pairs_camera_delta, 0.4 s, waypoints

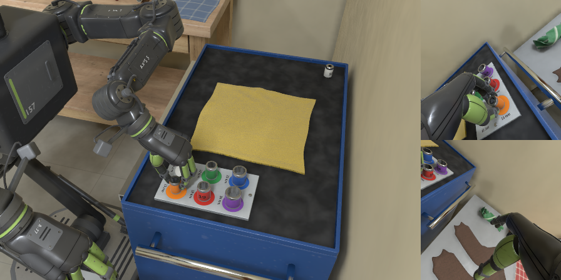R -215 211 657, 0 72 70, 96 18 -19, 96, tips 15 -12 123, 24 105 124, 6 106 125, -10 40 66, -21 39 60. L -74 87 879, 7 70 71, -96 -15 25, 13, tips 15 -31 124, 24 -62 126, 6 -56 125, -10 -43 56, -22 -41 51. Base. Camera 1674, 0 -72 -70

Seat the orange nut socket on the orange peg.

R: position x=+0 y=-2 z=+1 rotation rx=-0.1 ry=+0.0 rz=+0.0 thumb thumb_x=+0 thumb_y=+0 thumb_z=+0 index index_x=-1 index_y=+0 index_z=+0 middle middle_x=+0 middle_y=+0 middle_z=+0 ring ring_x=+0 ring_y=+0 ring_z=+0 little little_x=+0 little_y=+0 little_z=+0 | L: position x=+0 y=+1 z=+3 rotation rx=+0.1 ry=+0.0 rz=+0.1 grip=-13 thumb thumb_x=+4 thumb_y=-18 thumb_z=-6 index index_x=-3 index_y=+18 index_z=-6 middle middle_x=+0 middle_y=+1 middle_z=+0 ring ring_x=+0 ring_y=+0 ring_z=+0 little little_x=+0 little_y=+0 little_z=+0 | base forward=+0 left=+0 turn_left=+0.0
